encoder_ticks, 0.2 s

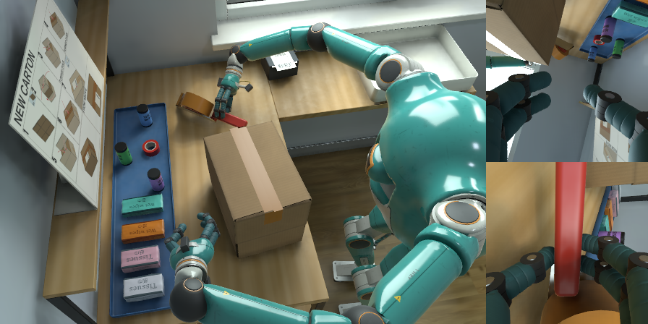R joints 63 74 -59 53 -17 71 78, 580 -376 61, 30 85 -44, 21 38 90, 16, tips 0 -17 145, 12 17 146, -12 15 146. L joints 107 70 -75 63 -25 73 29, 631 177 310, 7 -87 -50, 96 20 -21, 30, tips 0 24 145, 12 -22 147, -12 -23 147. Torso joints 412. Base. Camera 517 609 1144, 0 -58 -81, -100 3 -2
2766,2889,1381,2654,1854,2852,2935,16,0,-17,145,12,17,146,-12,15,146,3264,2841,1197,2765,1759,2873,2382,30,0,24,145,12,-22,147,-12,-23,147,412,0,0,2048

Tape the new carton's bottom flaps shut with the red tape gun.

2831,2875,1334,2593,1774,2922,2954,1,0,9,131,12,-7,136,-12,-2,139,3263,2842,1198,2766,1759,2873,2382,30,0,24,145,12,-23,147,-12,-23,146,412,0,0,2048
